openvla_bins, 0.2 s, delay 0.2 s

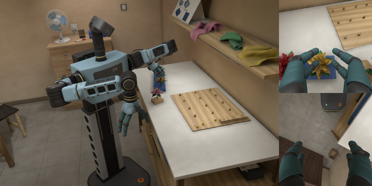R -25 143 1046, 8 87 48, 76 -37 53, 112, tips 19 -66 131, 19 66 131, -19 66 131, -19 -66 131. L 185 -154 1921, 70 64 30, -8 49 -87, 32, tips 19 24 131, 19 -24 131, -19 -24 131, -19 24 131. Base. Camera 956, -8 -87 -48

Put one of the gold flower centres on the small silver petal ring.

128 128 128 128 128 128 255 128 128 128 128 128 128 128 128 128 128 128 128 137 143 101 130 152 142 54 128 128 128 128 128 128 128 128 128 128 128 128 128 128 128
